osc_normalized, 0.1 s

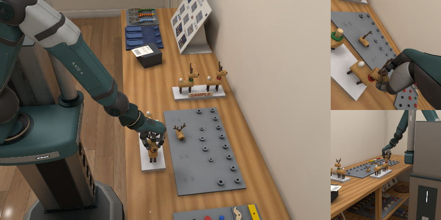R 100 453 947, 16 -1 -99, -12 99 -2, 12, tips 15 27 124, 16 63 125, 6 45 64. Base. Camera 682 405 1707, -70 10 -71, 12 99 2

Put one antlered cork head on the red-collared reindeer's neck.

[0.000, 0.000, 0.000, 0.000, 0.000, 0.000, 1.00, 0.000, 0.000, 0.000, 0.000, 0.000, 0.000, 0.000, 0.000, 0.000, 0.000, 0.000, 0.000]
